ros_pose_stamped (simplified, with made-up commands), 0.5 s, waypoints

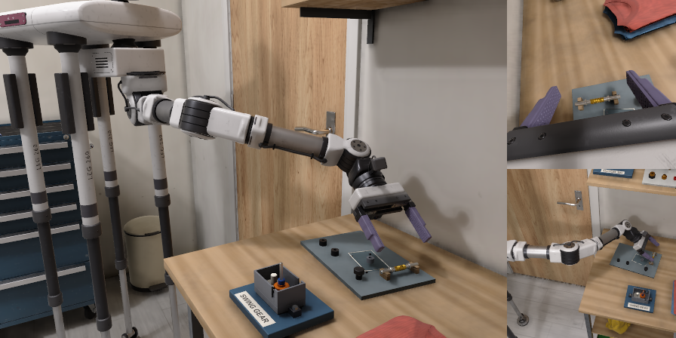R 1030 -126 85, 62 -51 -59, -64 -77 0, 101. Base. Camera 1163 -903 428, -50 83 -25, 86 51 -3
pose: {position: {x: 1.0301, y: -0.1261, z: 0.0852}, orientation: {x: 0.840, y: -0.303, z: 0.424, w: 0.153}}
gripper: {position: 0.1008}
base: {forward: 0.0000, left: 0.0000, turn_left: 0.000}

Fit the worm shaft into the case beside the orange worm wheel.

pose: {position: {x: 1.0285, y: -0.1228, z: 0.0299}, orientation: {x: 0.840, y: -0.304, z: 0.423, w: 0.152}}
base: {forward: 0.0000, left: -0.0002, turn_left: 0.000}
